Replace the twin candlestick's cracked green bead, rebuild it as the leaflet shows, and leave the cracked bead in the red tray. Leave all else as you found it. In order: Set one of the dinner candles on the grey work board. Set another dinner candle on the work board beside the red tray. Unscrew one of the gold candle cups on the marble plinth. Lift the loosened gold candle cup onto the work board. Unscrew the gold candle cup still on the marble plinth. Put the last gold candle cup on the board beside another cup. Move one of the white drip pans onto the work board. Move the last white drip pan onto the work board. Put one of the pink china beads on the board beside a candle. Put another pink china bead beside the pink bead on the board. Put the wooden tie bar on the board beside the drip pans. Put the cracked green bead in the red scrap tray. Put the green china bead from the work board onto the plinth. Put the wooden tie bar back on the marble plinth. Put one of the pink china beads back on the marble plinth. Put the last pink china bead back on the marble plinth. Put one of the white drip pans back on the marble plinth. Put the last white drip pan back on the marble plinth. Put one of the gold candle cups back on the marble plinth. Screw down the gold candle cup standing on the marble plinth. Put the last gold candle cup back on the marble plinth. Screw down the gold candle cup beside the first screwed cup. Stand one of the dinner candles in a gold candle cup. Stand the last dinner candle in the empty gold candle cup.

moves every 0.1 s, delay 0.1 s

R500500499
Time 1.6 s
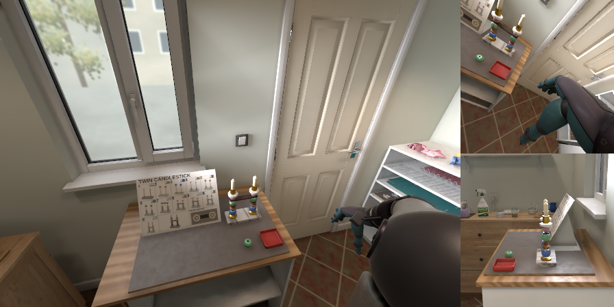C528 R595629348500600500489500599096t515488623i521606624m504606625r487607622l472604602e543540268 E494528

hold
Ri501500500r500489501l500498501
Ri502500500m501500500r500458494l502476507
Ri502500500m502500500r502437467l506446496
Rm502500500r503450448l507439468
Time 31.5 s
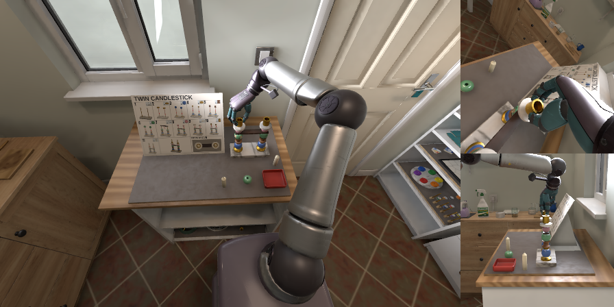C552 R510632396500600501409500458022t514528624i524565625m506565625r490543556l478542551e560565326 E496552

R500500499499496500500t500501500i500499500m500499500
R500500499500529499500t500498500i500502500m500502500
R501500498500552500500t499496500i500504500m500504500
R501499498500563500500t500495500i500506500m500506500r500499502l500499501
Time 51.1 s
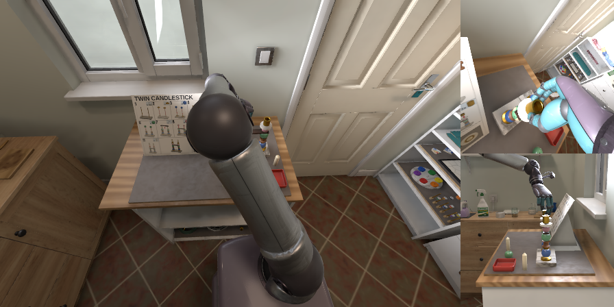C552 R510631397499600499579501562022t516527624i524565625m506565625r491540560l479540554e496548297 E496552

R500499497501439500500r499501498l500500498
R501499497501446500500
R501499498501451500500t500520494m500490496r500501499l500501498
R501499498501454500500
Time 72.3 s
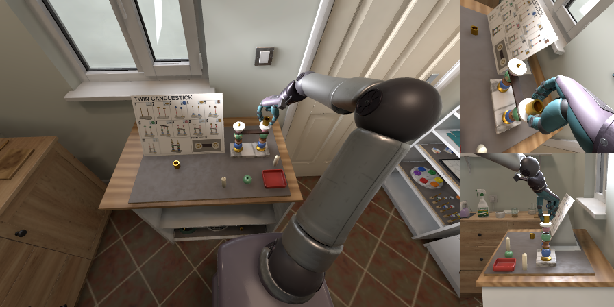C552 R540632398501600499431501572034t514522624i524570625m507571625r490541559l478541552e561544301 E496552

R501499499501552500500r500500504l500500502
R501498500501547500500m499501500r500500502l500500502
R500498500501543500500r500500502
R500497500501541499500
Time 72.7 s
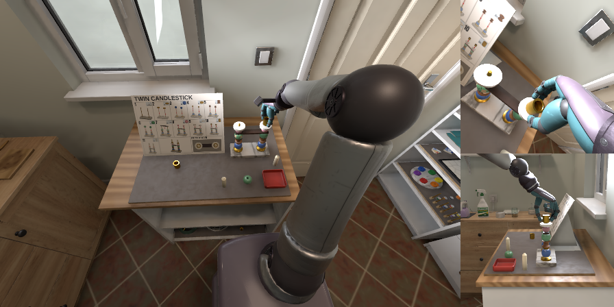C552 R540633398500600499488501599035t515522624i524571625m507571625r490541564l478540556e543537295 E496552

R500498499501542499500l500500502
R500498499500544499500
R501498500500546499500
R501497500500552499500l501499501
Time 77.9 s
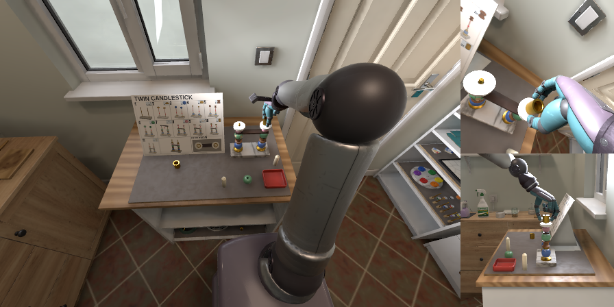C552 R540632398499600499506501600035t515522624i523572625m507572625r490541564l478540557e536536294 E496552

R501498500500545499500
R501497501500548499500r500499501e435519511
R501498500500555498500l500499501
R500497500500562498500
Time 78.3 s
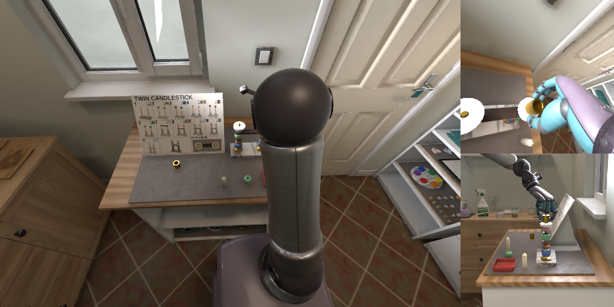C552 R540632398498600499555502584035t515522624i523572625m507572625r490541566l478540558e516539296 E496552

R500497500500567498500l501499501
R500497500500570498500t500504500i500496500m500496500
R500499499499570499500
R499500499499569499500t500504500i500496500m500496500
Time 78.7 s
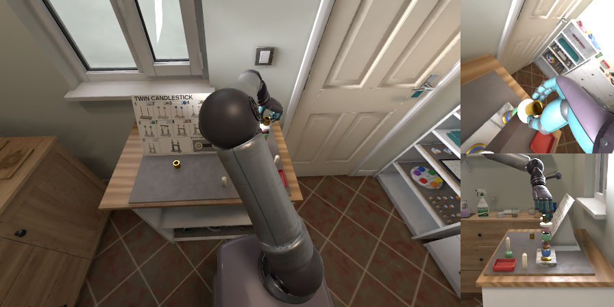C552 R541631398499600501597501523034t515522624i523571625m507571625r490540566l479539559e498552306 E496552

R500500498498563500500t500499500i500496500m500496500
R500500498498553500500t500498500i500496500m500496500
R500500498498534500500t501500500i500501500m499500500
Rt501510498i500498499m499496498r500500498l500500499
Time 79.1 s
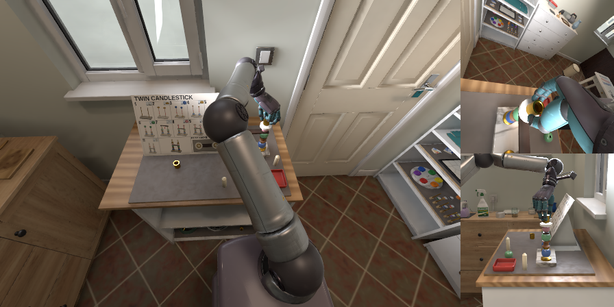C552 R541631398500600501586501449028t515523624i523565625m507567625r490540566l479539559e498568323 E496552

Rt502519496i499494498m499493497r500500497l500500497
Rt502522493i499490497m500490496r500500497l501500497
Rt501520494m500490496r500500497
Ri499489497m500489496r500500497l501501498
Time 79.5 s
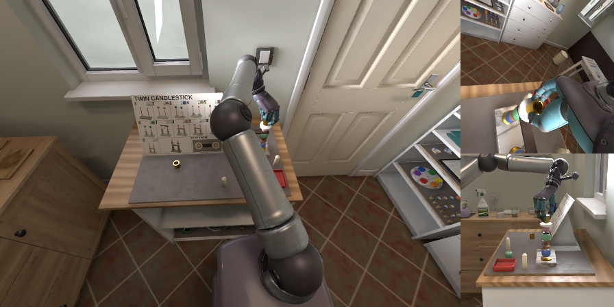C552 R540632398500600500578500438023t516528624i524565625m506567625r490540564l479539557e500572326 E496552

R501499498500490500500t500516496i499491498m500490497r500500497l500500498
R501499497500474500500t500513497i499493499m500492498r500500497l500500498
R501499497500456500500r500500497l500500498
R501499498500442500500t500515496l500501498
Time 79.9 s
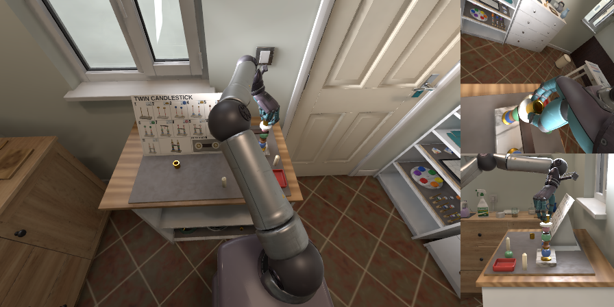C552 R540632398500600500585500447023t516527624i524564625m506566625r490540560l479539554e498569324 E496552

R501499498500434500500t500518495i498492498m500492497r500501498l500501498
R501500498500431500500t500521493i498491497m500491496
R501500498500430500500t500522493r500501499l500501499
R501500498501430500500r499501499l500501499
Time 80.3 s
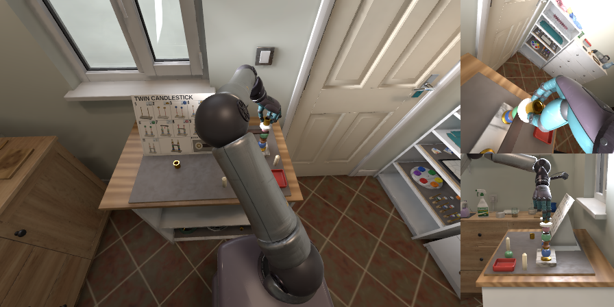C552 R541631398499600500599501516023t517527624i523564625m506565625r490540558l479540552e497554307 E496552

R501500498501434500500t499521493
R501500498501441500500
R501500498501448500500i499490497r500501499
R501500498501453500500
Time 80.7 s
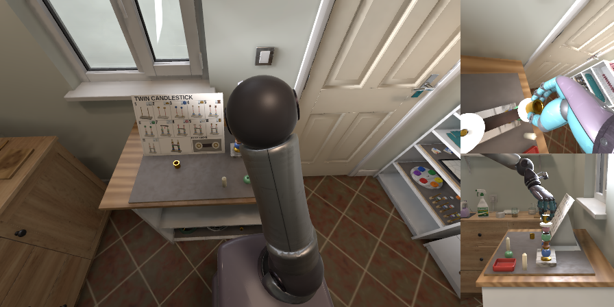C552 R540632398499600499559501581022t517528624i523565625m506565625r490541557l478541551e513540296 E496552

R501500498501457500500
R502499498501459500500
R502499499501459500500
R502500499501456501500
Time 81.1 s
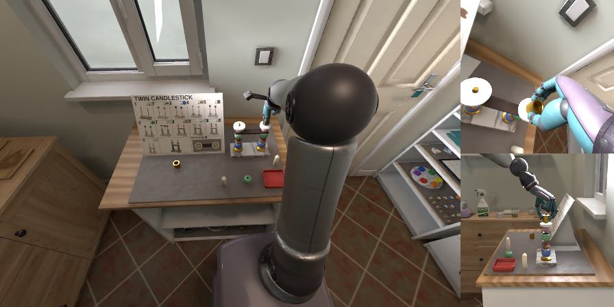C552 R540632398500600499510501600022t516528624i524565625m506566625r490542556l478541551e533536294 E496552

R502499499501453501500
R502499499501448502500
R501499500501441502500
R501499500501435502500
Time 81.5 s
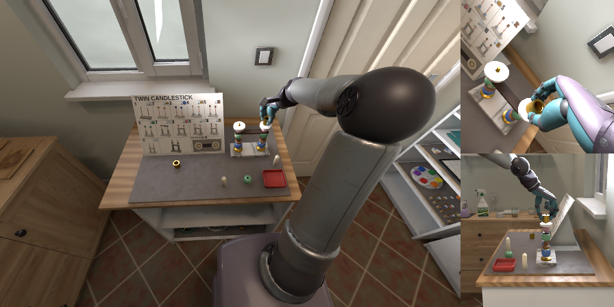C552 R540632398501600499457501590022t516528624i524564625m506566625r490542556l478541551e552539297 E496552

R501499500501431502500
R501499500500430501500
R501499500500429501500
R501499500500432501500
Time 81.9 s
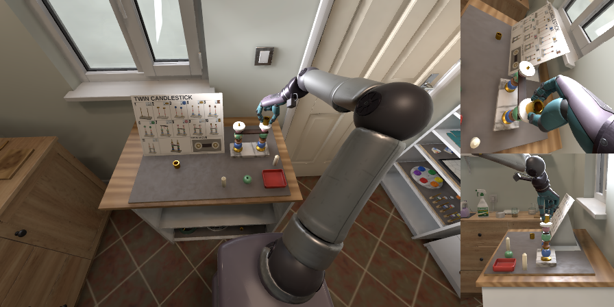C552 R539632398501600500406501533022t516528624i524564625m506565625r490542556l478541551e567551309 E496552

R501499499500438501500
R501499499500457501500t499513496i499494498m500494498r500501500
R500499499499491500500t500502500i500499500m500499500r500501500
R500499499499524500500t500498500i500502500m500502500r500499500
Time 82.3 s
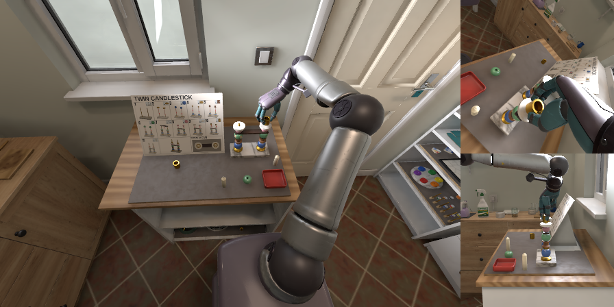C552 R540632398500600501407500462023t516528624i524565625m506566625r490542556l478541551e568567324 E496552

R500499499500550500500t500496500i500504500m500504500r500499500
R500499499500563500500t500496500i500504500m500505500
R501499498500568501500i500503500m500503500
R501499498500570501500t499499500i500503500r500499502l500499501
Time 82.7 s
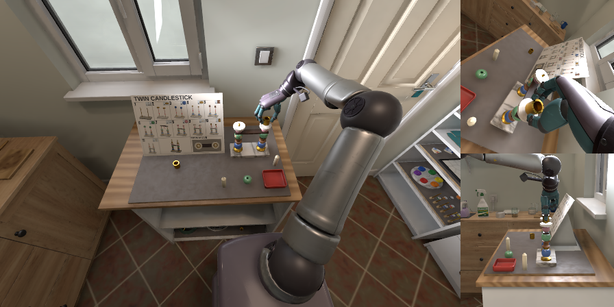C552 R539632398501600500400501504030t516523624i524568625m506569625r490541556l478541551e569558315 E496552

R502500499500571500500m500501500r500499504l500499503
R501499499501568500500t499500500i499502500l501497504
R501499499501562500500r500500506l501499505
R501499499501556500500
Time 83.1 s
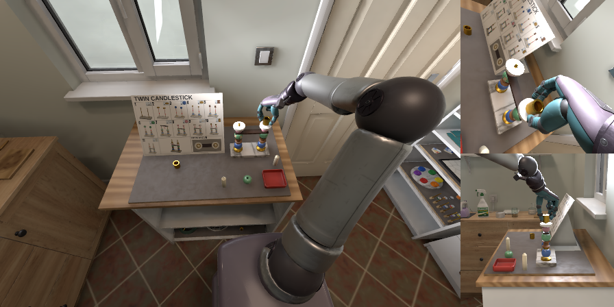C552 R540632398500600499435501576034t516522624i524571625m506571625r490540560l478540554e560543300 E496552

R501498499501551500500r500500504l500500503
R500498499501546499500
R500497499501542499500r500500502l500500502
R500497500501541499500
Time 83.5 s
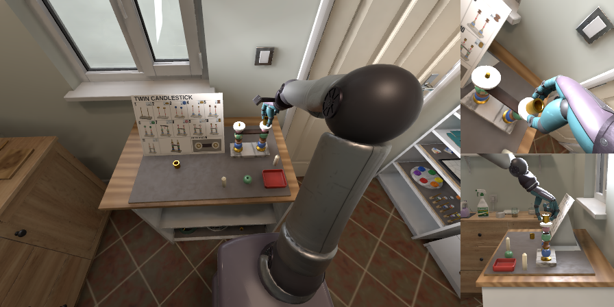C552 R540632398499600499492501600035t515522624i523572625m506572625r490540565l479539558e541536294 E496552

R500498500501542499500
R500498500500545499500
R500497500500547499500
R501497500500555499500
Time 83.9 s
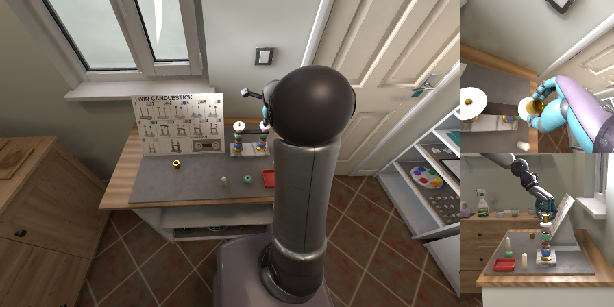C552 R540632398499600499541501591035t515522624i523572625m506572625r490540566l478539559e522537295 E496552

R501497500500562498500
R501497500500568498500
R500498500500570498500t500505500i500496500m500496500
R499499500500570498500
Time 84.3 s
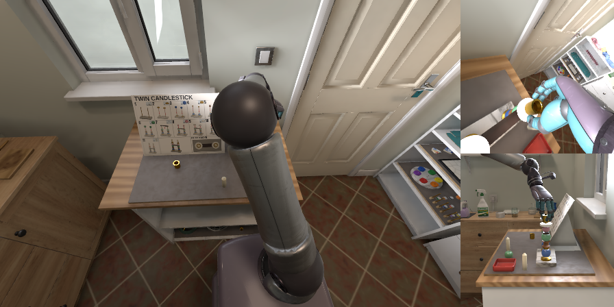C552 R541632398498600500590502544035t515522624i523572625m506572625r490540566l478539559e503547302 E496552

R499499499499569499500i500496500m500496500
R500500499499564500500t500499500i500496500m500496500
R501500498499552500500i500496500m500496500
R500500498499520500500t500501500i500501500m500501500
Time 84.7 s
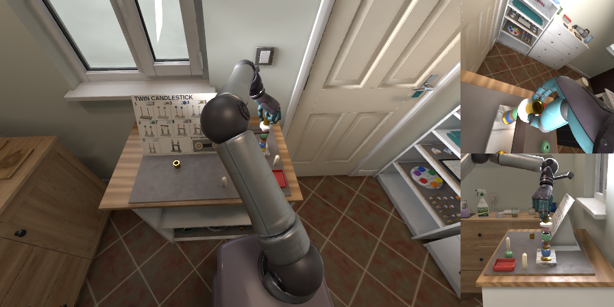C552 R541631398500600501594501465027t515525624i523567625m506567625r490540566l478539559e498564319 E496552

R499499498499485500500t501510498i500498499m500497499r500500499l501500499
R499499498499456500500t502518495i499494498m500493497r500500497l501500497
R500499498500440500500t500512497i499495499m500494498
R501499498500432500500t499513497i499494499m500493498r500500497l501500497
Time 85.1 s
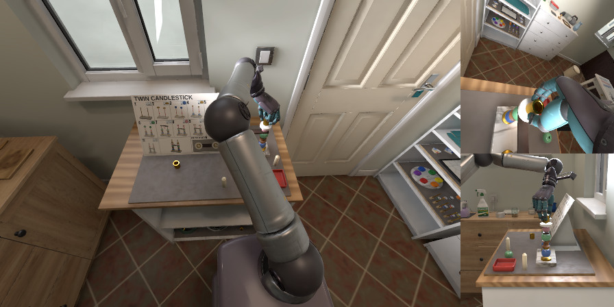C552 R540631398500600500594501465024t517527624i524566625m506566625r490540565l479539558e498564318 E496552

R501498498500430500500t499515496i499493498m499492497r500500497l501500498
R501499498500429499500t499517495i499492498r500500497l500500498
R501499498501430499500t499520494i499491497m500491496r500500497l500500498
R501499498501437500500t499521493r500500497l500500498
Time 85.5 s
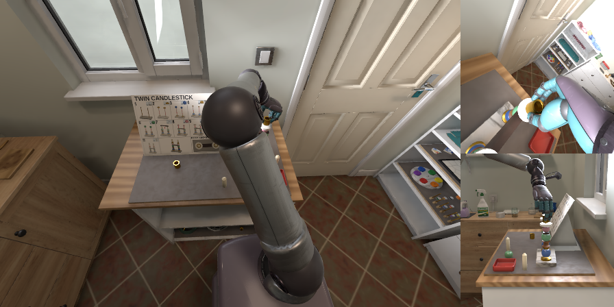C552 R540631398499600499590501543023t517527624i523565625m506565625r490540561l479539555e502547302 E496552

R501499498501445500500l500501498
R501499498501450500500r500501498l500501498
R501499499501454500500
R502499499501457500500t499519494m499490496r499501498l500501499
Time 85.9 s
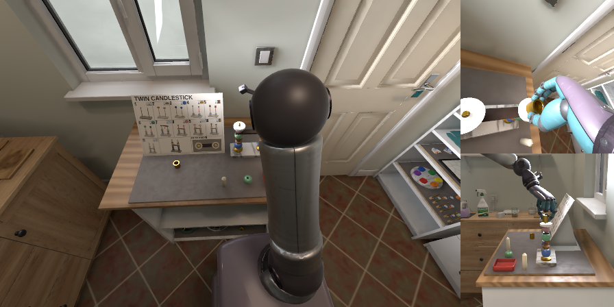C552 R540632398499600499541501591022t516529624i524565625m506566625r491540558l479540552e521537295 E496552

R502499499501459500500
R502499499501458500500
R502499499501455501500t499519494r500502499l500501499
R502498500501451501500
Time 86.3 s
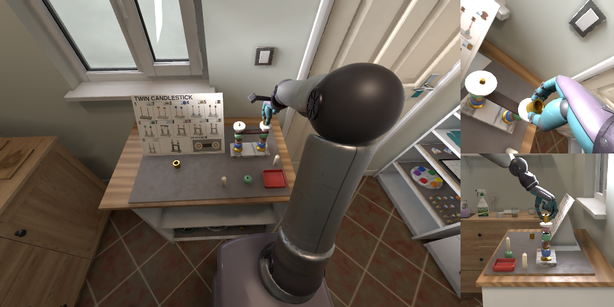C552 R540632398501600499493501600022t516529624i524565625m506566624r490541557l478541551e540536294 E496552

R502498500501445501500
R501498500501438501500
R501498500501433502500
R502498500501430502500
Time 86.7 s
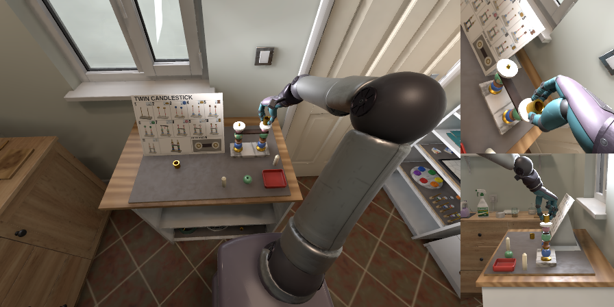C552 R540632398502600499436502576022t515528624i524565625m506566624r490543556l478542551e559542300 E496552

R502497500500430502500e525549551
R501497500500430501500
R500497500500434501500
R501496499500441501500
